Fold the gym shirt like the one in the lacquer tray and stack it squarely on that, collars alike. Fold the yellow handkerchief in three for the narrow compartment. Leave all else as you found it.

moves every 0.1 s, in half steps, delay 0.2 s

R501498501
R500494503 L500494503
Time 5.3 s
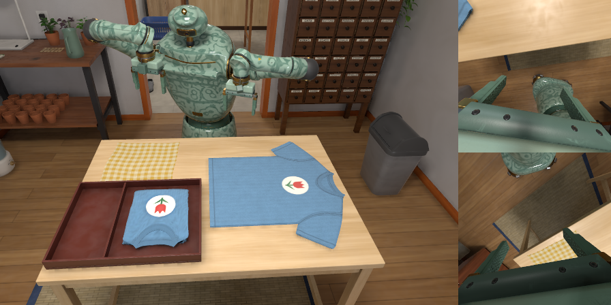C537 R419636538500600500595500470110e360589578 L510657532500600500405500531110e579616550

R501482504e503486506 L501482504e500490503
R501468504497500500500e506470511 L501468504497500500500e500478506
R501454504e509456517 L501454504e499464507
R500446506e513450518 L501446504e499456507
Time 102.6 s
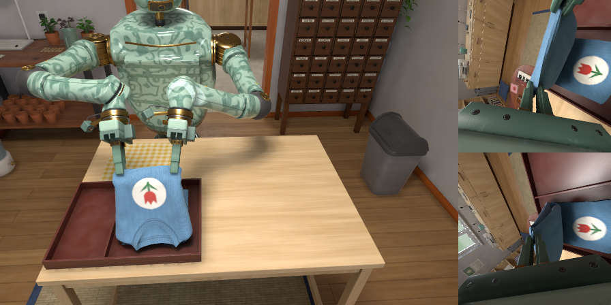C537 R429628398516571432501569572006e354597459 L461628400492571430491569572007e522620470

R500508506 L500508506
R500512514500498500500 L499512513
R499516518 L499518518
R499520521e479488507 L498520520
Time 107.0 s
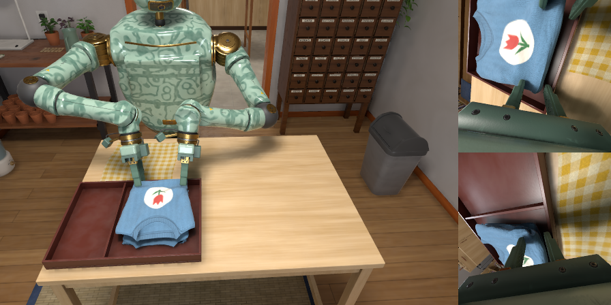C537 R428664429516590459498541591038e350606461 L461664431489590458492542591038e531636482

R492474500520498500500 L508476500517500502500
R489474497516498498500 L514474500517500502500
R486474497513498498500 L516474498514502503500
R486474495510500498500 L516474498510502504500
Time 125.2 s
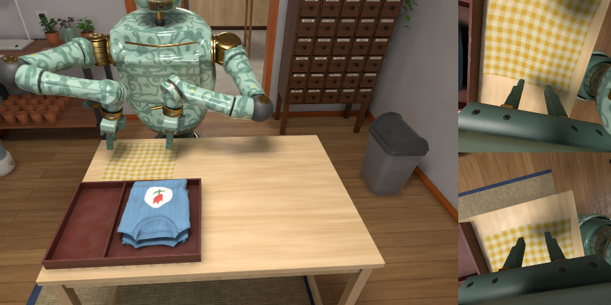C537 R393660475477597508497491600040e335593467 L444660477483598499496500600041e525624473

R501502499
hold
L499502499
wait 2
R499510504497500500500 L499512504
R496520513 L496522513
R493534521494500500500 L493536521
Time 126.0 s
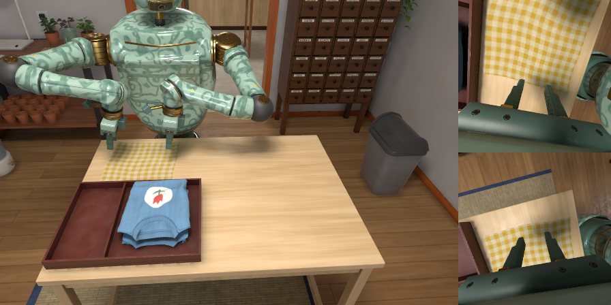C537 R393659475477597508497491600040e335593467 L444660477483598499496500600041e525624473

R493544524490498499500 L493546524
R495552520490498499500 L493554521501500499500
R496550513494500497500 L496552513e489534514
R497544506497500497500 L497546506500500497500
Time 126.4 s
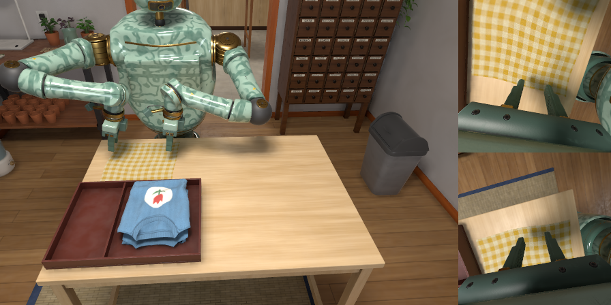C537 R392666479477597503496496600040e335597467 L443666481483599499496500600041e524629475

R499534501497500497500 L499534501
L500518497
R501508499 L501510499
hold
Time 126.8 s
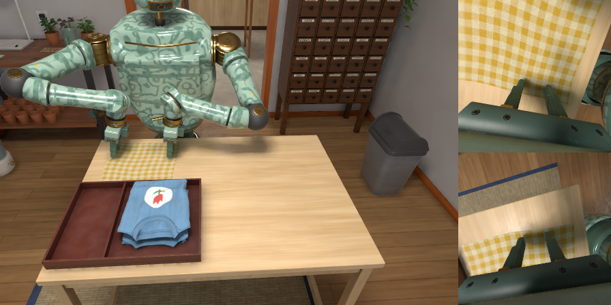C537 R391674481479598499496500600040e334603468 L442675484484599499496500600041e523635478

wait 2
R500504497 L499504496
R499506499 L499508496
R499508499 L500510497
R500508497 L499510499
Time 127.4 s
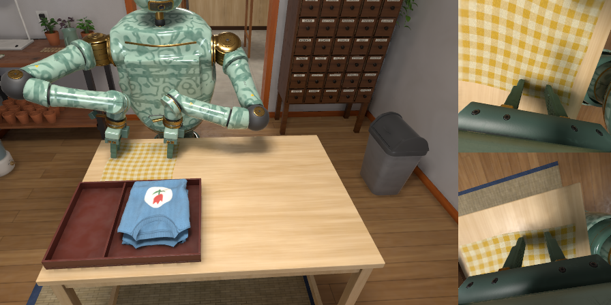C537 R391675481479598499496500600040e334603468 L443675484484599499496500600041e523636478

R499508496 L499508499501500499497
R499508496 L499510499
R500510497
R500510497
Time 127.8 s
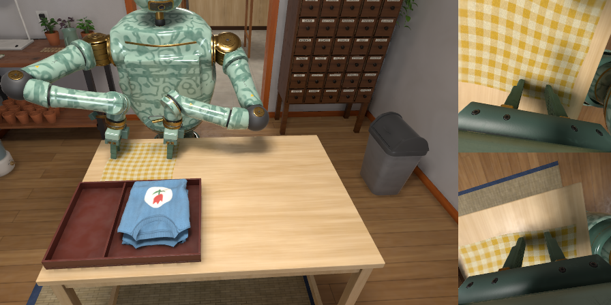C537 R391676481479598499496500600040e334604468 L442676484484599500496500600038e523636478

L500508497
R500508497
L500510497500500500503
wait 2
L500510497501500501497
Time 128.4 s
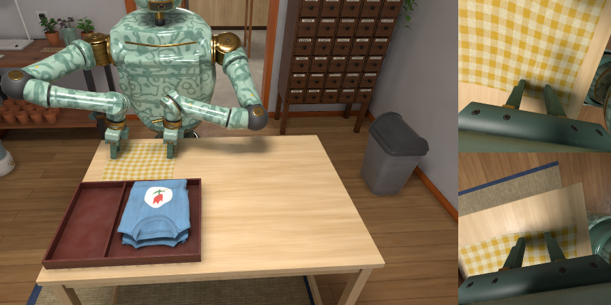C537 R391676481479598499496500600040e334604468 L442676484485599500496500600041e522636478

hold
L500510497500500500500
hold
hold
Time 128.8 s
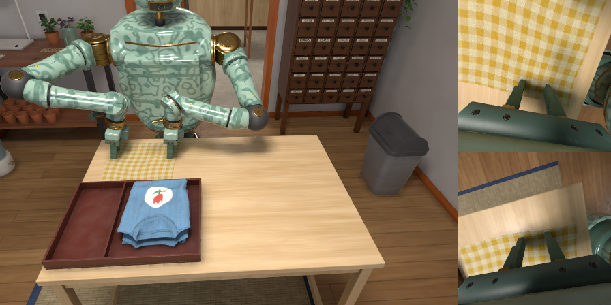C537 R391676481479598499496500600040e334604468 L442676484484599500496500600038e523636479

R500508497500500500493 L500508497500500500495
hold
L500510497
hold
R500508497501500501495 L500510497501500499495
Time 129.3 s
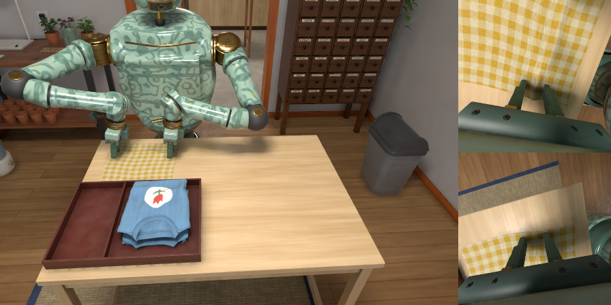C537 R391676481479598499496500600033e334604468 L442676484484599499496500600033e523636478

hold
L500508497
hold
R500508497500500500495 L500510497500500500495
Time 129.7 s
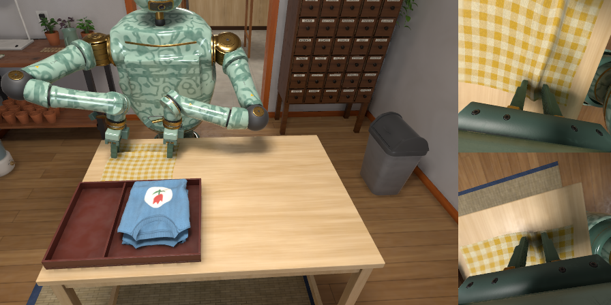C537 R391676481479598499496500600028e334604468 L442676484485599500496500600028e522636478

hold
hold
hold
R499508496500500500495 L500510497501500501495
hold
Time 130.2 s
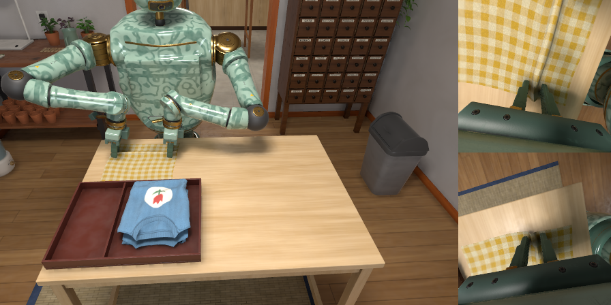C537 R391676481479598499496500600024e334604468 L442676484485599500496500600024e522636478

L500508497
hold
R499508499501500501495 L500510497500500500494
hold
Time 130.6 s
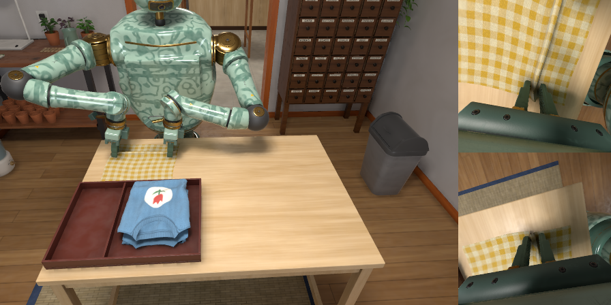C537 R391676481479598499496500600019e334604468 L442676484484599500496500600019e523636478

hold
hold
R500508497500500500496 L500510497501500499496
hold
hold
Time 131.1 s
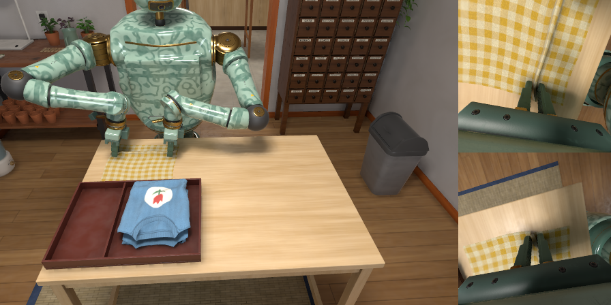C537 R391676481479598499496500600014e334604468 L442676484484599499496500600013e523636478

hold
R499510496500500500497 L500508497500502500497
R499508496500500500497
L500510497500500500505
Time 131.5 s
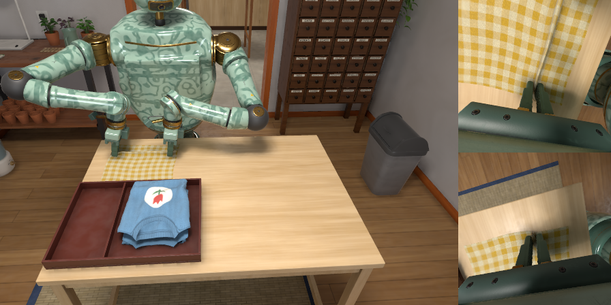C537 R391676482479598499496500600006e334604468 L442676484485599500496500600002e523636478

hold
L499510499501500501495
hold
hold
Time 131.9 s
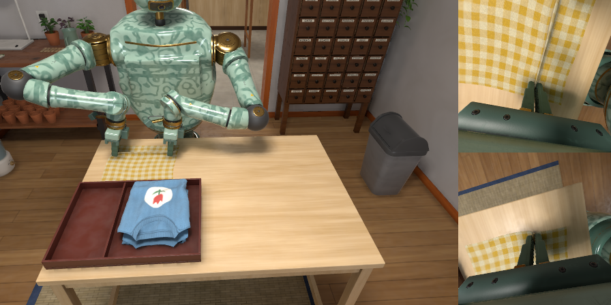C537 R391676481479598499496500600006e334604469 L442676484484599499496500600004e523636478

L500510497501500499500
hold
hold
hold
hold
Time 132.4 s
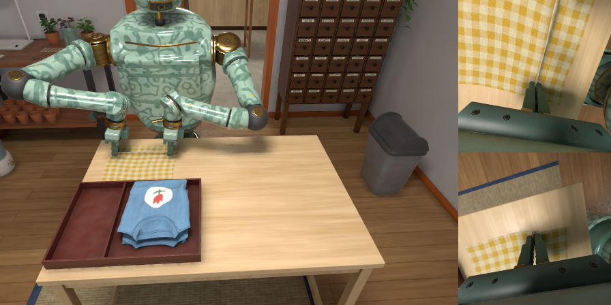C537 R391676482479598499496500600006e334604469 L442676484485599500496500600002e523636478

hold
hold
hold
hold
hold
hold
hold
hold
R500510497
hold
R500508497
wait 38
R500504497
hold
hold
hold
hold
hold
hold
hold
R500504497500500500504
hold
R500504497500500500495
R500502497500500500495
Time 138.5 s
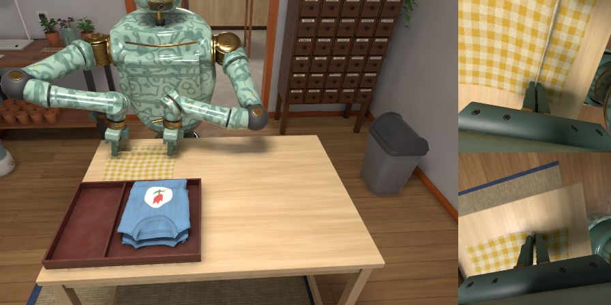C537 R391676482479598499496501600009e334604468 L442676484485599500496500600002e523636478

hold
L501508499
hold
hold
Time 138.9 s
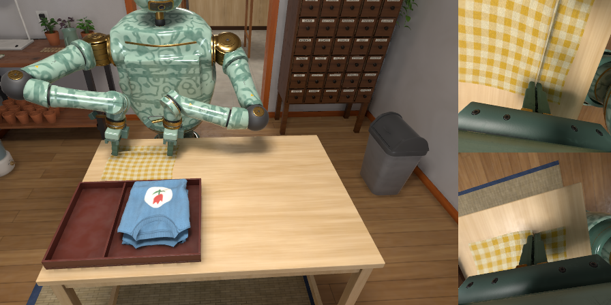C537 R391676482479598498496501600002e334604469 L442676484484599500496500600002e523636478

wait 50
R501500496501500501500 L500500497500500500500
R500492494503500500500 L500490497
R501478493503500500500 L499472496
R501464493 L497460492
R503456491501498501500 L497454489
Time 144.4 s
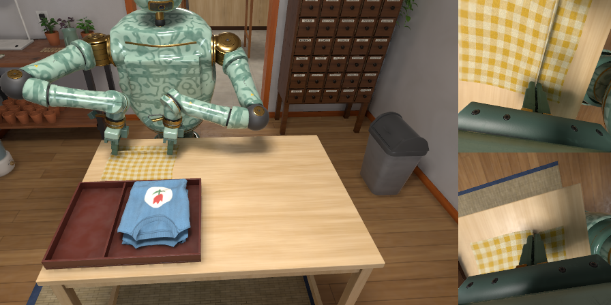C537 R391674481479598500496500600002e334603469 L442674484484599500496500600002e523635478

R500454489 L498450487
R503452486 L500450486
R501450484 L500450483500500503500e495452479
R501450482500500503500 L500450483e495454482
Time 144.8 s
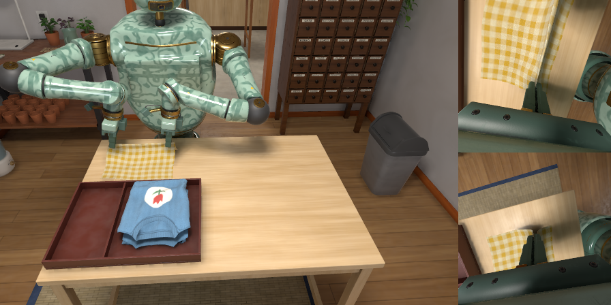C537 R391664480479598500495499600002e333598469 L442664482485599499496500600002e522627473

R500452480 L500452480e495450482
R501452479 L498452479e494448483
R501454479 L500454480501500501500e497448486
R502454474500500503500 L500452477500498503500e498446487
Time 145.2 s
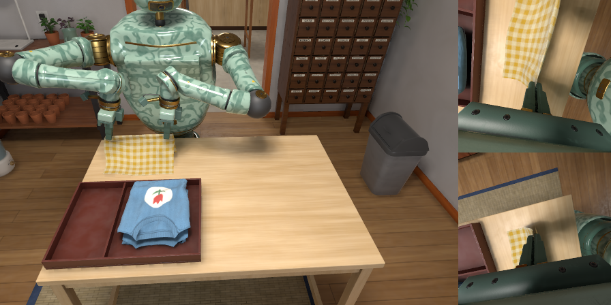C537 R391653476478598500495499600002e332590469 L442653479483599499496500600002e522618470

R502456474 L500454477
R502456472501498501500 L500456477500496503500
R502458469501496501500 L498458476
R501460467500494503500 L498460476500496500500
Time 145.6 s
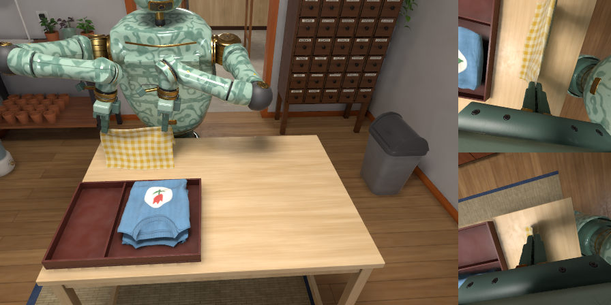C537 R391643472477597500495499600002e333584470 L442642475482598499495500600002e522610468

R501464467499494501500 L500462477500494500500
R501474473500496500500 L498472482
R501482482500498500500 L500482486500496503500
R501492487
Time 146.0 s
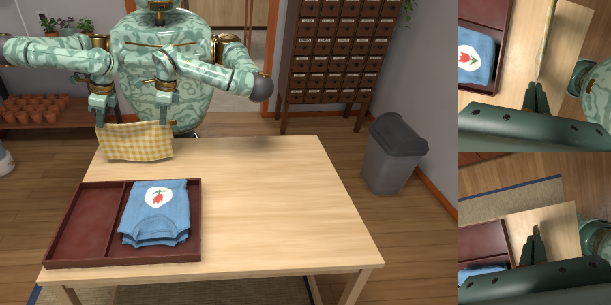C537 R391634466476597499491499600002e333577471 L442633471482598498491500600002e522602467

L500500494
hold
hold
L500502497
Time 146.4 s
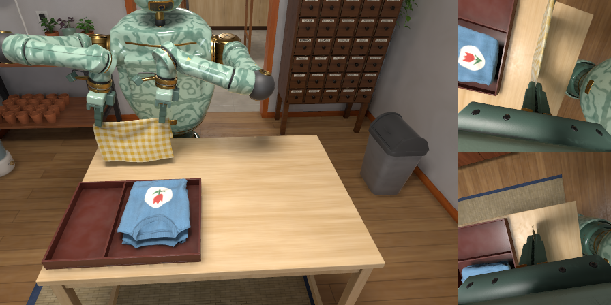C537 R392632464476597499491499600002e334575472 L442632470481598498490500600002e522600467

hold
hold
hold
hold
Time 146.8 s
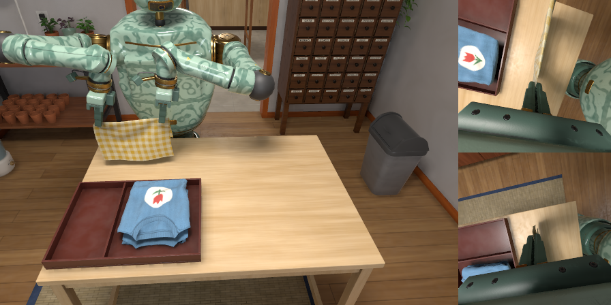C537 R392632464476597499491499600002e334576472 L442631470481598498490500600002e522600467

hold
hold
R501496487501496501500 L498496493500498500500
R501486476500490503500 L500488489500492503500
